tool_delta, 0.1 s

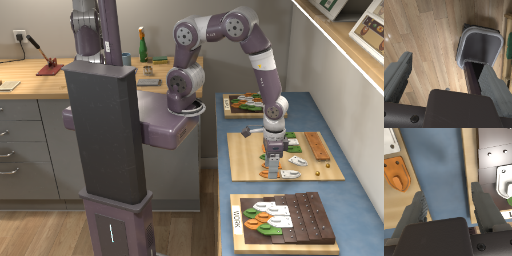R 242 751 1096, 0 100 -1, -3 -1 -100, 62. L -439 586 1734, 0 100 0, 92 0 -39, 94. Base. Camera 849, -1 47 88, 100 3 0

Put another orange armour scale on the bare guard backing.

R503446501501499499500 L500500500500500500500 B500500500
